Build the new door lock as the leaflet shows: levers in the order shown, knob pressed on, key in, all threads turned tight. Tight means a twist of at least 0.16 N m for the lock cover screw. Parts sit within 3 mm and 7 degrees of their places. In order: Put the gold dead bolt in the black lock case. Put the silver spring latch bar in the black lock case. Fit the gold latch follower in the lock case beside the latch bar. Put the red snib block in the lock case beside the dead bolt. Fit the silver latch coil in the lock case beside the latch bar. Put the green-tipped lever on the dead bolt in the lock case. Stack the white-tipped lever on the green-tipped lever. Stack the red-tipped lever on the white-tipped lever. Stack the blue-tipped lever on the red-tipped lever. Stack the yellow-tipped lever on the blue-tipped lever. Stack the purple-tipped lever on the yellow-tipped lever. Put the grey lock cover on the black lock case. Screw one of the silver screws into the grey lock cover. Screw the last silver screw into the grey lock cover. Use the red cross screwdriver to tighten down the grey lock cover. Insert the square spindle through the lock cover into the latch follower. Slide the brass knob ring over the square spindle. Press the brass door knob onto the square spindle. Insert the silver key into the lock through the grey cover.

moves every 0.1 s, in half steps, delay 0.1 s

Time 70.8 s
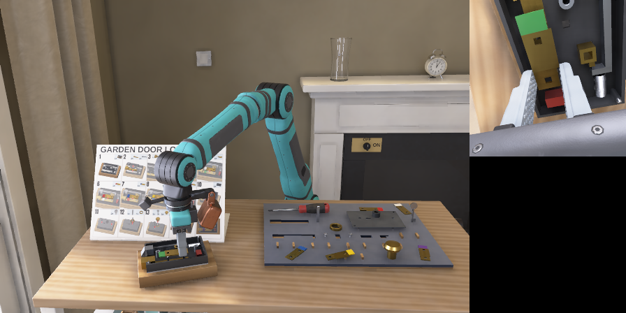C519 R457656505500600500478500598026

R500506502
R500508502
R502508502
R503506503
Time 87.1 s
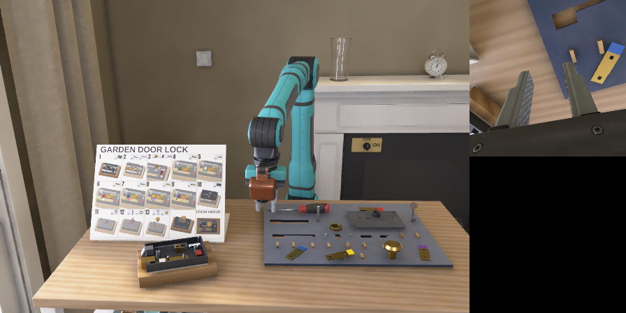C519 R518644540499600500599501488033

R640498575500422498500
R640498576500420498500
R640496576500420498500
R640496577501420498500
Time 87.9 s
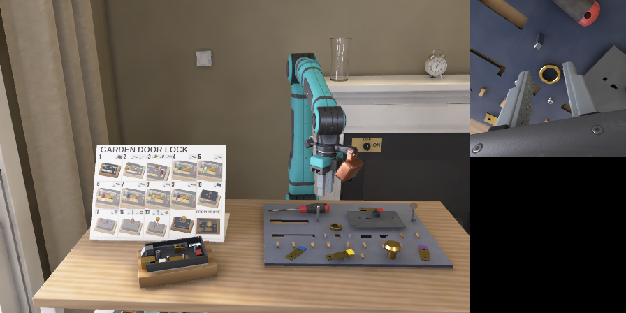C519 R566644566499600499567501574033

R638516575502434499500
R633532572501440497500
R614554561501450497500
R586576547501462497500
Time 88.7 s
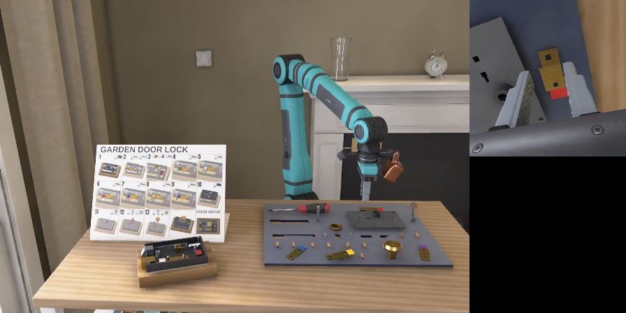C519 R601660585499600500514500599033

hold
hold
hold
hold
hold
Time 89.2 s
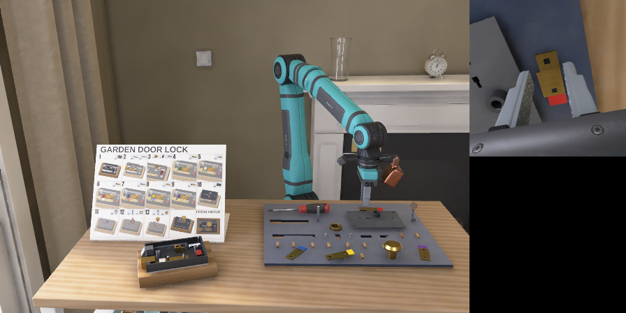C519 R602663585500600500513500599033

R498498502
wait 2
R498514500
R498528500500498500500
R498536500
R498528500
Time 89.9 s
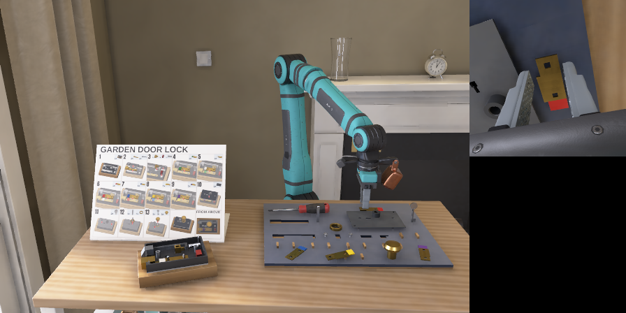C519 R601666584500600500513500599033

R498516502
hold
hold
R500498502500500500467
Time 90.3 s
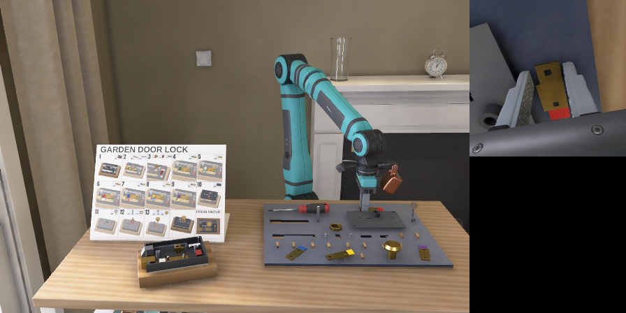C519 R601669584500600500512500599033

hold
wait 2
R500496500
R500488500
R498474500
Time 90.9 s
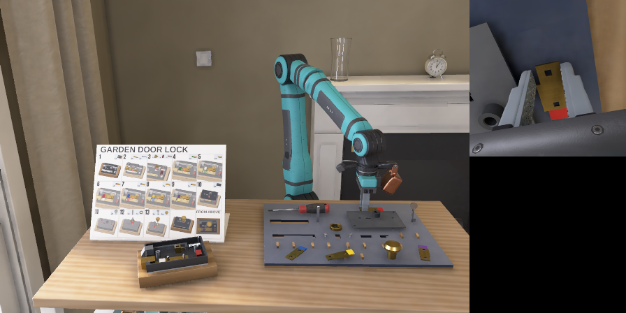C519 R601669584500600500512500599028

R496446500500506500500
R487420496500514500500
R463404483500526500500
R436408467500536500500
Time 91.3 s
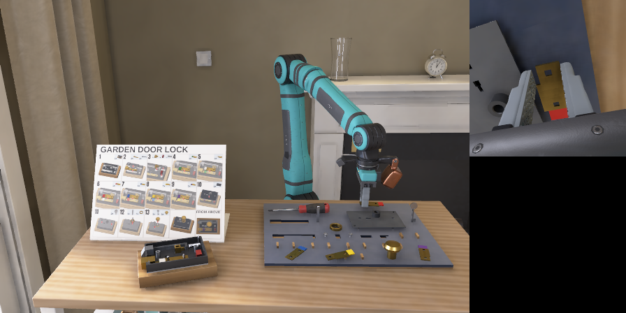C519 R601662584500600500515500599028

R405432449500548500500
R383462437500558500500
R369484430501568502500
R367496429499574503500
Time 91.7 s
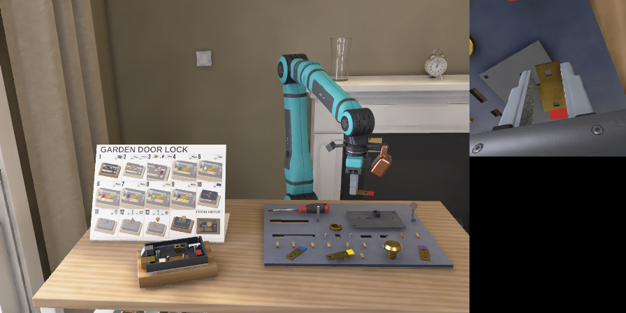C519 R587649576501600500540499592028

R366498429499580503500
R364500428500582503500
R363500428500582503500
R363500427500582503500
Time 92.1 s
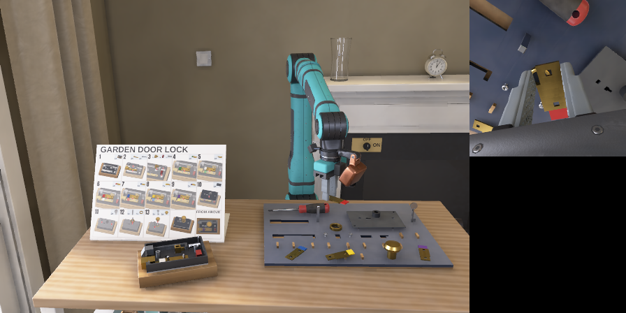C519 R564649564501600500577499564028

R363500428500582504500
R364498427500582504500
R364500427499582502500
R366500427500582502500
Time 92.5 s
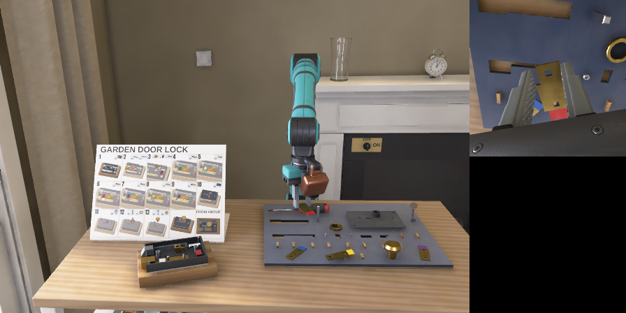C519 R541649551501600500598499520028

R366500427500582502500
R365500428500580502500
R364500427500580502500
R364500427501582502500
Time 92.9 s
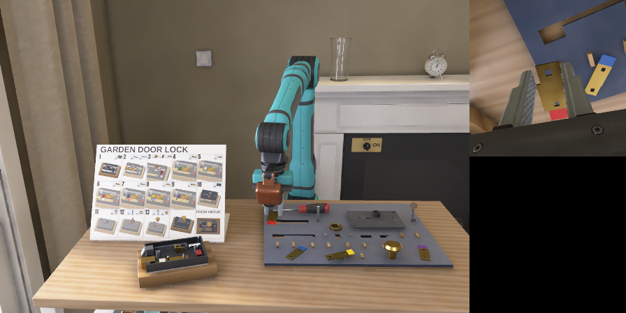C519 R517649538501600500596499472028

R366500427499582503500
R367500427499582503500
R367500428500578503500
R365502428500574503500
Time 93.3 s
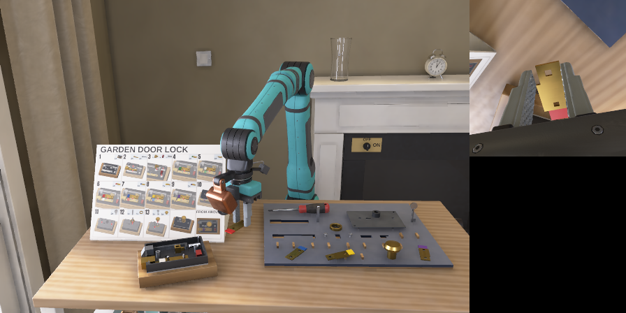C519 R494649526501600500572499430028

R366504428500566503500
R368510428499560502500
R380518435499548502500
R399526445500534500500
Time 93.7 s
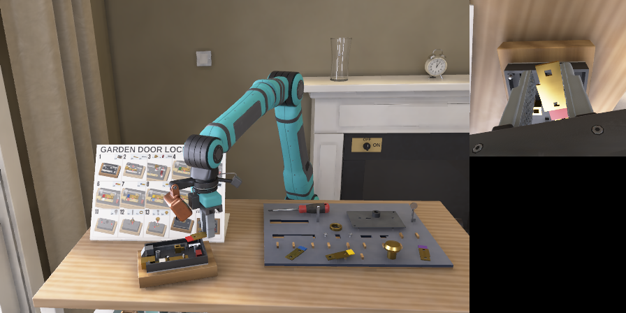C519 R471649513500600500537500407028

R432532462499518502500
R464532478499508502500
R487522493
hold
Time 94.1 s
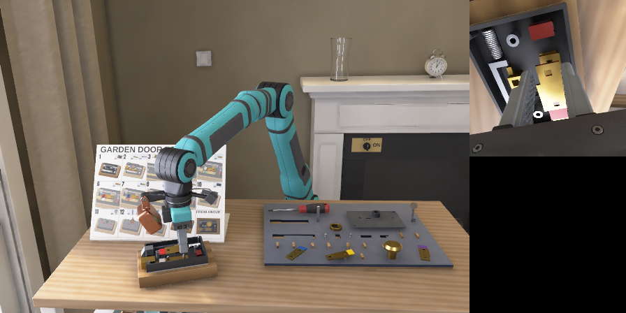C519 R457654506501600500523500403028

hold
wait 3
R504496501
hold
hold
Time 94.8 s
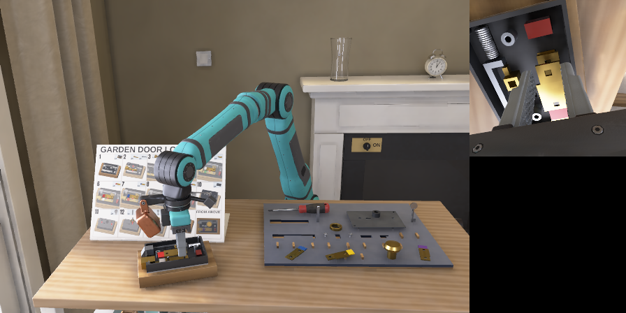C519 R456656505500600500522500402028

R503496503
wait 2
R502498502
R502500502500502502500
R502504502
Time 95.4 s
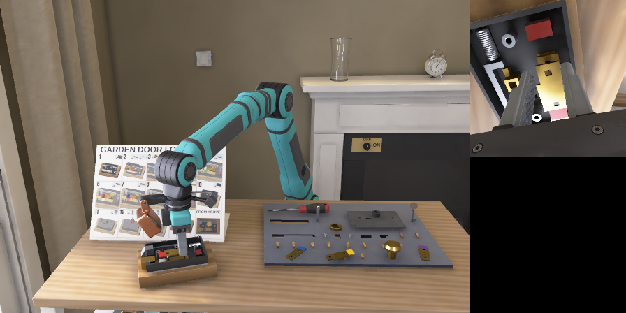C519 R457656505500600500522500402028

R502506500
R502508500
R502508500
R502508502
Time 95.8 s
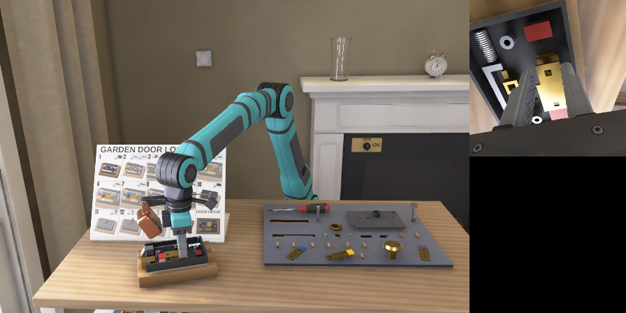C519 R457657505499600500521500402028

R503508503
R502508502
R502508502
R502506502
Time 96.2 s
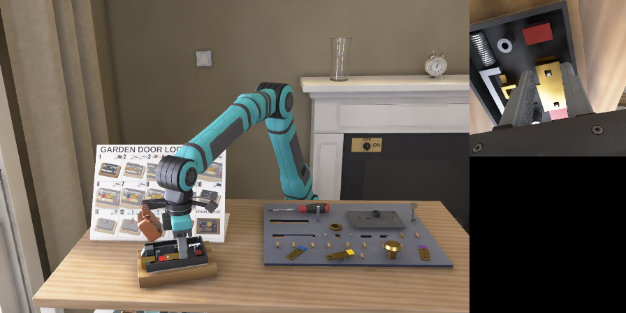C519 R457660505499600500521500402028

hold
R502500502
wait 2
R502498502500500500510
R502498502500500500503
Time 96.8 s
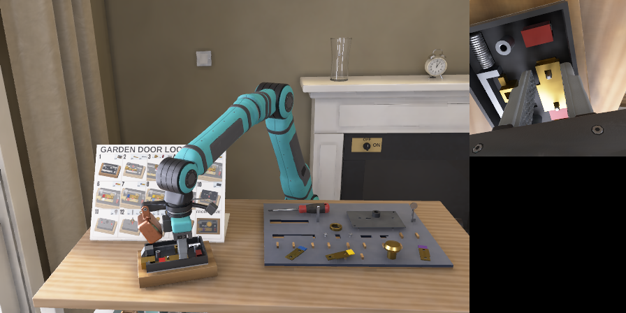C519 R457661505499600500521500402028

R502488502
R502466498
R511442505500498502500
R529428508500496502500
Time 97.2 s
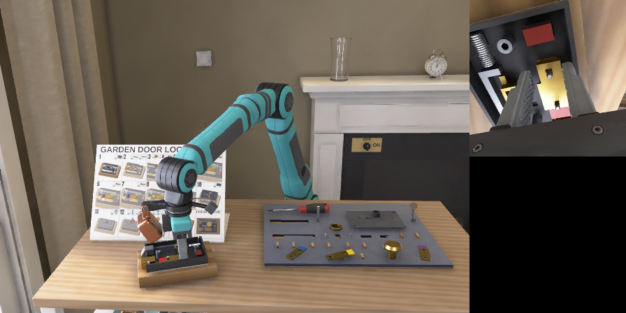C519 R456660505499600500521500402031

R563438512500488500500
R602460519500480500500
R636482525500472498503
R653494530500466500500
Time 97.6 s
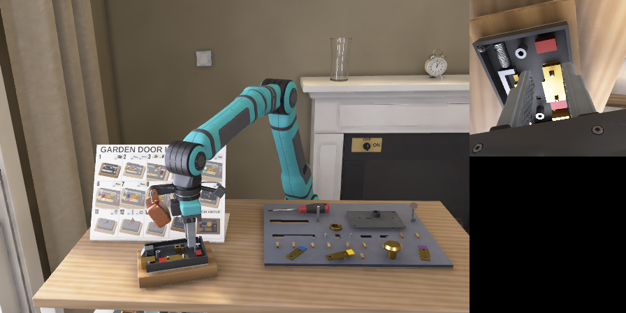C519 R465650507499600500527500404031

R660498531501464498500
R660498530500462500500
R660498529501462498500
R661496529501462498500
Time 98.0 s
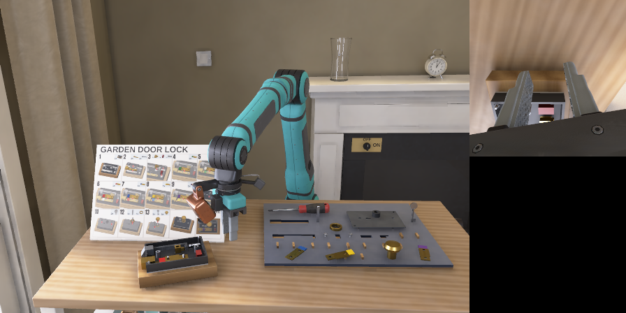C519 R492649512499600500546500411034

R661500531501462498500
R660508531499464497500
R642528528500468497500
R615554522500474497500
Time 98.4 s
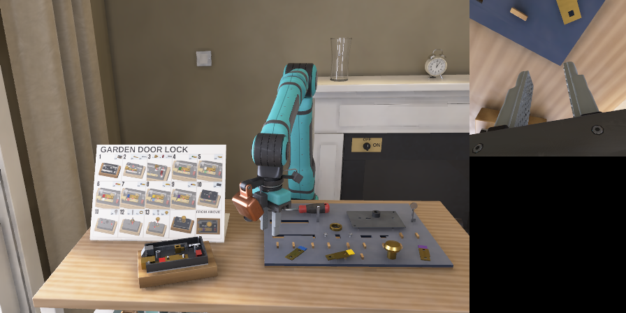C519 R519650517499600500565501424034

R575568513501482499500
R541564507
R514544503
R503522503499500499500
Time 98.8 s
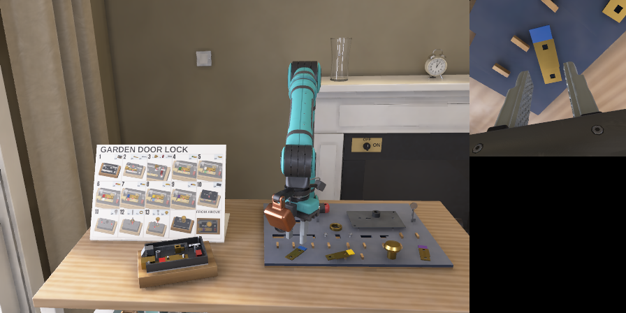C519 R535660519499600500574501433034

hold
hold
hold
hold
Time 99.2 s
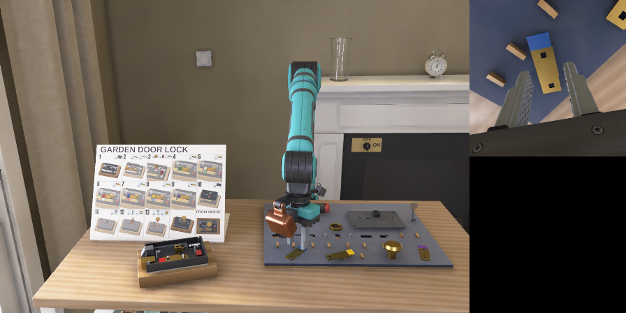C519 R535663520500600500574500433034

hold
R500498503
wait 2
R499514501
R497528503
R497536503
R500528503
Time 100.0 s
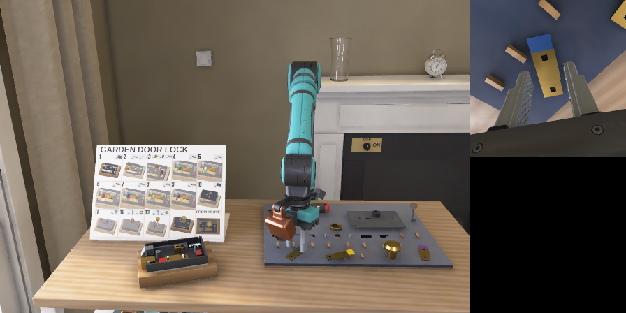C519 R535666520500600500574500433034

R500516503
hold
hold
R501498501500500500466
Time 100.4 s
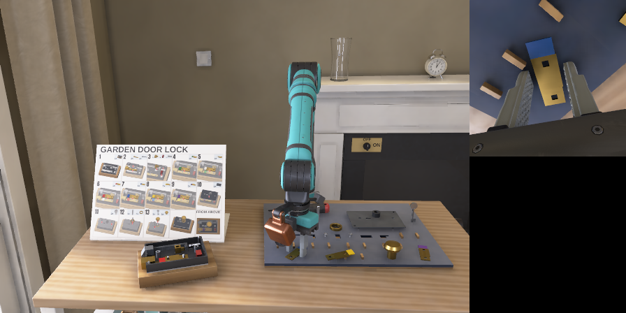C519 R535669520500600500574500433034

hold
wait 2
R501496501
R501486501
R499470501500496500500
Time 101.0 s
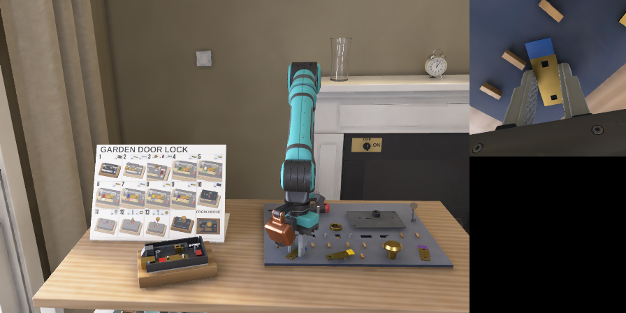C519 R535669520500600500574500433024

R493438501500484500500
R482410498500466500500
R454400492500440500500
R425410487500418500500
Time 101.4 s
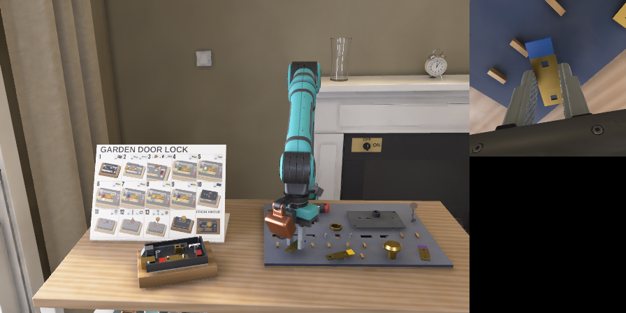C519 R534661520500600500579500439024

R400442483500404500500
R388468481500398500500
R384488479500396500500
R382494478500396500500
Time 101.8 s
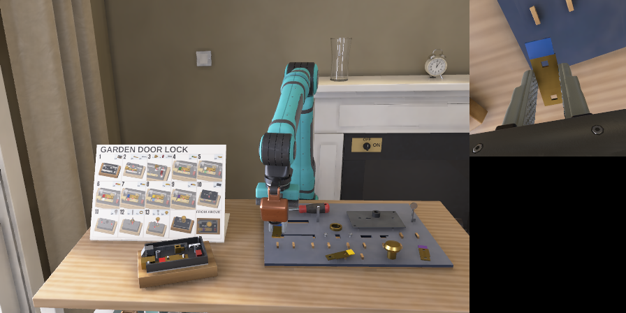C519 R519649517500600500599500488024

R385496478498396500500
R384498480498396502500
R384498479499394502500
R384498479499394502500
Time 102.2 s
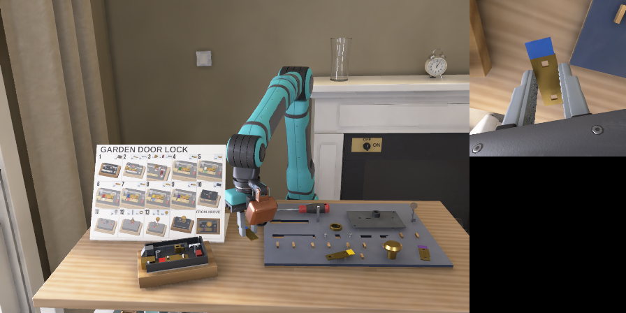C519 R498649513501600500588499548024

R385498479502396501500
R385498479500396500500
R382502478500396500500
R377506478498398501500
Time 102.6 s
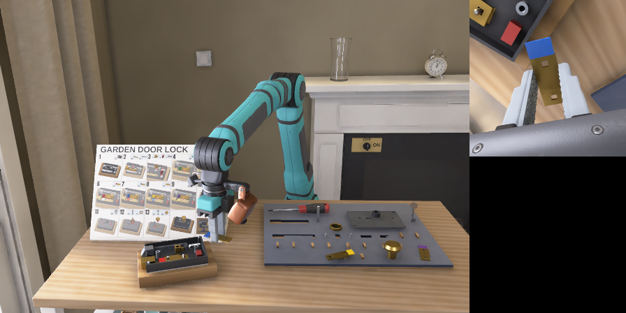C519 R478649509501600500542500591024

R377514477499412502500
R386522478500428502500
R418530485500454502500
R453534493
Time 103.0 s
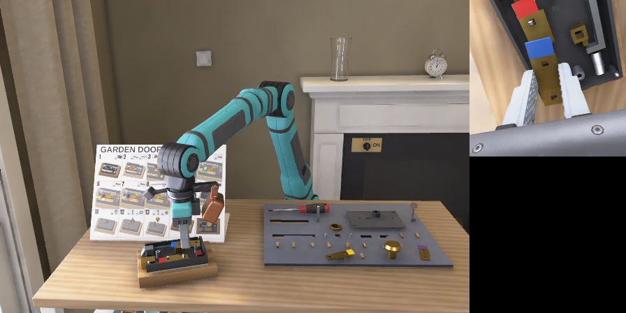C519 R457651505501600500489500599024

R484524499500492502500
hold
hold
hold
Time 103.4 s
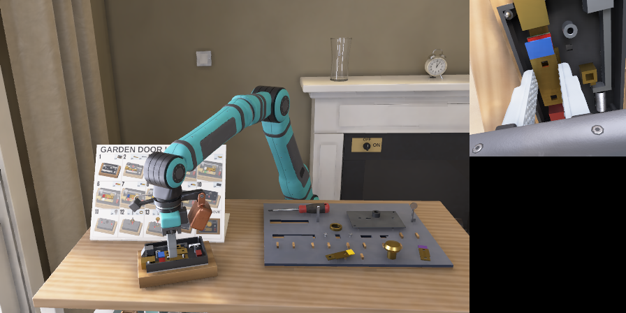C519 R450656503500600500478500598024

hold
hold
R504496501
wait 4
R503498503
R502500500500502500500
R502504500
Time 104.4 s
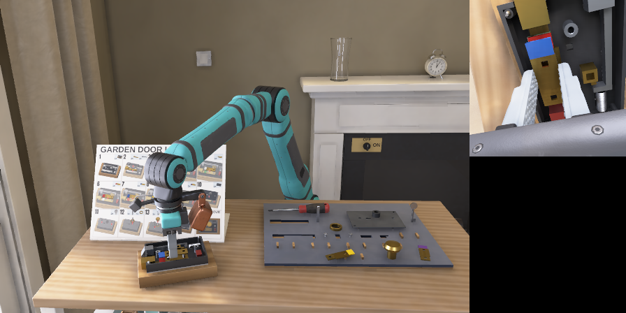C519 R451657503500600500478500598024

R502508500
R502510502
R503508503
R502508502
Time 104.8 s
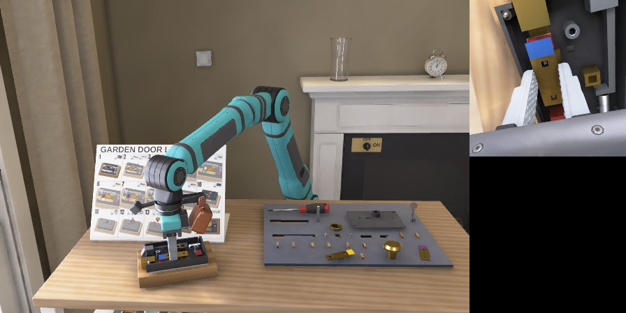C519 R451658503500600500479500598024

R502508502
R502506502
R502502502
hold
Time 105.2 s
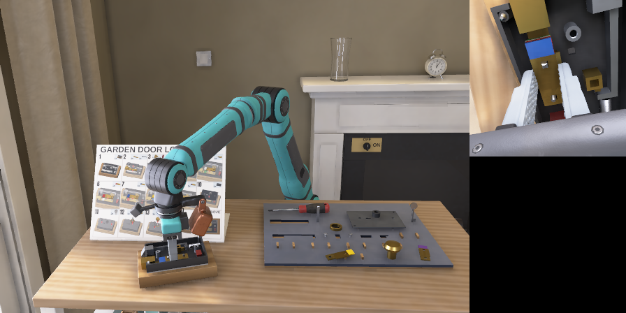C519 R451660503500600500479500598024

hold
R502498502500500500510
R502498502500500500503
R502488500
R502466500
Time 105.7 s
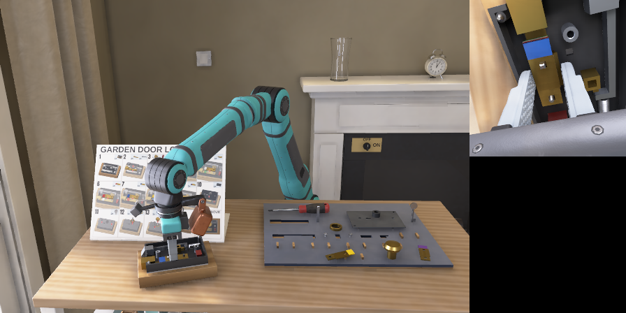C519 R451660504500600500479500598028

R518444504
R544432505
R584444510500502498500
R620466511501502496503
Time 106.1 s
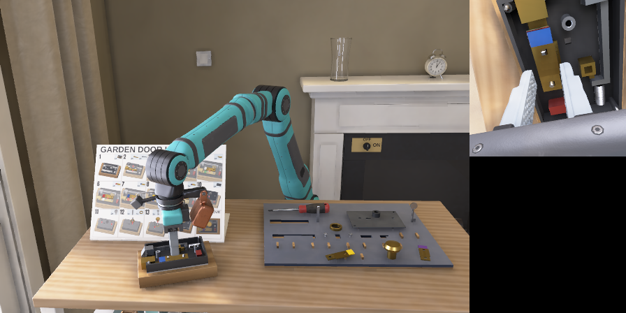C519 R453653504500600500479500598027

R646484515499504494504
R658494514499504494500
R660496516500504492500
R662496515500504492500
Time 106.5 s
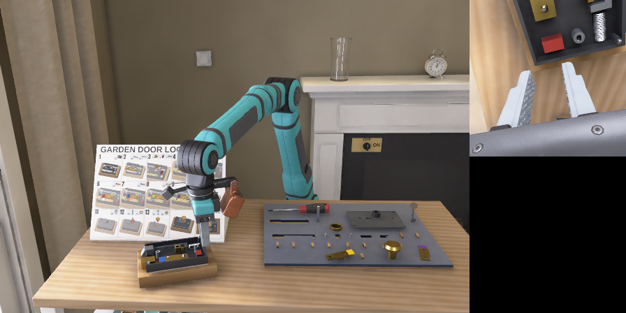C519 R472649505502600500481500598031

R662496516500504492503
R664498516499504492500
R664498516499504492500
R664498515500504490500
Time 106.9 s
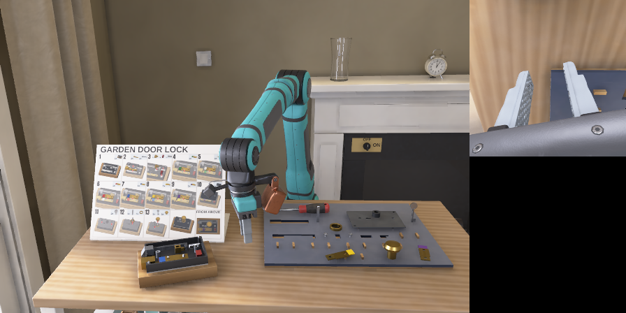C519 R503649508507600500483501599034

R662498514499504492500
R662498515499504492500
R662504514499504492500
R661510515499504492500
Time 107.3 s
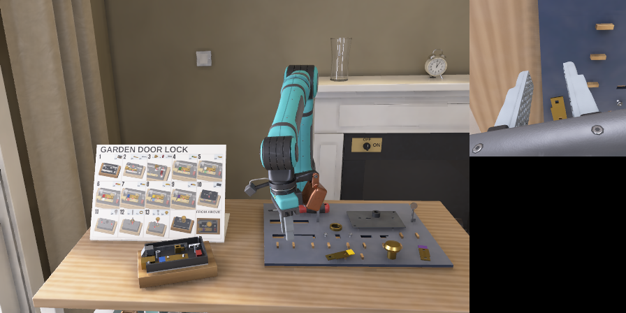C519 R531649510511599499486502599034

R649526514499504492500
R629544513
R592554509
R552556504500500496500
